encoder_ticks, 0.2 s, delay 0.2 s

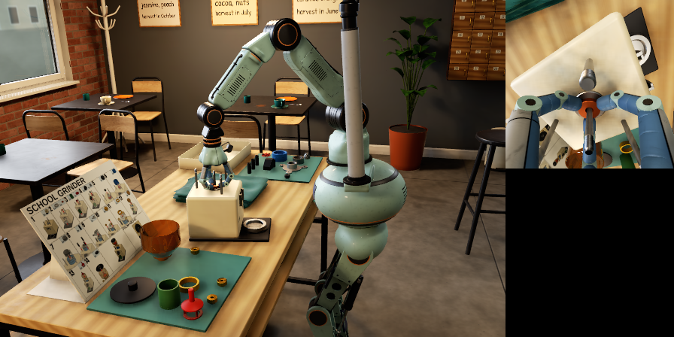R joints -38 30 105 -5 41 -91, 388 300 163, 1 -1 -100, -68 73 -1, 24, tips 0 -21 132, 17 9 132, -17 9 132. Torso joints 313. Base. Camera -206 1659 738, 30 -90 -33, -95 -31 -3
1619,2395,3237,1986,2517,1008,24,0,-21,132,17,9,132,-17,9,132,313,0,0,2048

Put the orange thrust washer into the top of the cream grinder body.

1619,2395,3237,1987,2517,1007,31,0,-25,132,22,11,132,-21,11,132,313,0,0,2048
